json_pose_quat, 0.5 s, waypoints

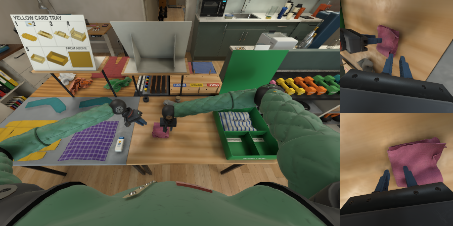R 553 19 25, 0 5 -100, 0 100 5, 38. L 556 183 100, 0 -54 -84, 0 84 -54, 18. Base. Head 0 52. Camera 138 4 762, 61 0 -79, 0 -100 0
{"right": {"position": [0.553, 0.019, 0.025], "rotation": [0.001, -0.002, -1.000, -0.026], "gripper": 0.038}, "left": {"position": [0.556, 0.183, 0.100], "rotation": [0.001, 0.002, 0.960, -0.280], "gripper": 0.018}, "base": [0.000, 0.000, 0.000], "head": [0.002, 0.906]}

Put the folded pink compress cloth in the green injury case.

{"right": {"position": [0.554, 0.019, 0.013], "rotation": [0.000, -0.002, -1.000, -0.026]}, "left": {"rotation": [0.001, 0.002, 0.960, -0.279]}, "head": [0.000, 0.905]}
